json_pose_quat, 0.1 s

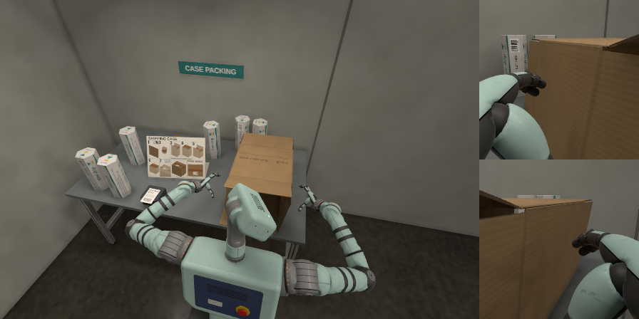R 574 -226 207, 15 77 -62, 96 4 28, 81, tips 13 -31 89, 17 110 90, 3 111 91. L 554 229 206, 20 -76 -62, -96 -4 -27, 81, tips 13 31 89, 17 -110 90, 3 -111 91. Base. Camera -285 -107 1157, 75 18 -64, 24 -97 0
{"right": {"position": [0.574, -0.226, 0.207], "rotation": [0.215, -0.579, -0.688, -0.381], "gripper": 0.081, "thumb": [0.013, -0.031, 0.089], "index": [0.017, 0.110, 0.090], "middle": [0.003, 0.111, 0.091]}, "left": {"position": [0.554, 0.229, 0.206], "rotation": [0.203, 0.607, -0.663, 0.388], "gripper": 0.081, "thumb": [0.013, 0.031, 0.089], "index": [0.017, -0.110, 0.090], "middle": [0.003, -0.111, 0.091]}, "base": [0.000, 0.000, 0.000]}

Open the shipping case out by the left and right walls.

{"right": {"position": [0.616, -0.214, 0.185], "rotation": [0.191, -0.553, -0.696, -0.416], "thumb": [0.012, -0.031, 0.089]}, "left": {"position": [0.596, 0.225, 0.185], "rotation": [0.180, 0.582, -0.671, 0.423], "thumb": [0.012, 0.032, 0.089]}}
